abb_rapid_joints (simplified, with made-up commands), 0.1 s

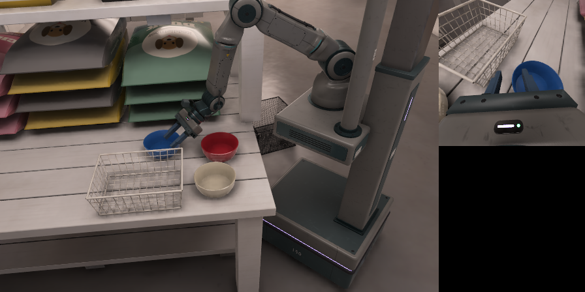R joints -45 53 -3 113 152 45 -3, 465 469 661, 35 76 -56, 94 -29 19, 44. Torso joints 372. Camera -380 1130 1441, 53 -59 -61, -76 -65 -4
MoveAbsJ [-45.2,53.5,-3.2,113.4,151.9,45.4,-3.2], v10, fine, tool0;
g_MoveTo 44.0;
Set_torso [371.5];

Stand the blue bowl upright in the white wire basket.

MoveAbsJ [-45.4,54.7,-3.3,112.6,152.4,45.5,-3.5], v80, fine, tool0;
